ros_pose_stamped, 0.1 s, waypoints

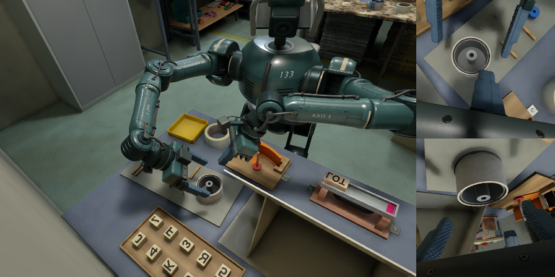R 527 -30 946, -38 59 -71, -84 -54 0, 100. L 470 4 973, 30 -46 -84, -84 -54 -1, 0. Base. Camera 869 229 1513, -59 -40 -70, -49 87 -7
right_pose: {position: {x: 0.5270, y: -0.0297, z: 0.9458}, orientation: {x: -0.811, y: 0.444, z: 0.336, w: 0.182}}
right_gripper: {position: 0.1003}
left_pose: {position: {x: 0.4703, y: 0.0036, z: 0.9732}, orientation: {x: 0.841, y: -0.460, z: 0.252, w: 0.134}}
left_gripper: {position: 0.0000}
base: {forward: 0.0000, left: 0.0000, turn_left: 0.000}

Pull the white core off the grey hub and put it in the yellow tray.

right_pose: {position: {x: 0.5231, y: -0.0240, z: 0.9175}, orientation: {x: -0.811, y: 0.443, z: 0.337, w: 0.181}}
left_pose: {position: {x: 0.4705, y: 0.0035, z: 0.9732}, orientation: {x: 0.842, y: -0.460, z: 0.250, w: 0.132}}
left_gripper: {position: 0.0001}
base: {forward: 0.0007, left: 0.0001, turn_left: 0.000}
